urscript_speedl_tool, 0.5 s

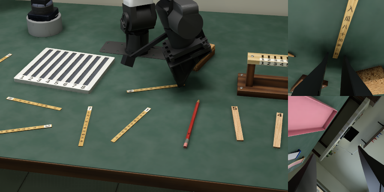R -667 454 1105, -16 38 -91, 68 -63 -38, 75. L 72 574 959, 35 93 9, -20 -2 98, 26. Camera 591, -1 54 84, 100 1 0

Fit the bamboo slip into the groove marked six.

speedl(in_tool([0.000, 0.000, 0.000, 0.00, 0.00, 0.00]), a=5) # right
rq_move(0) # right
speedl(in_tool([0.000, -0.004, 0.009, 0.03, -0.01, -0.01]), a=5) # left
rq_move(238) # left
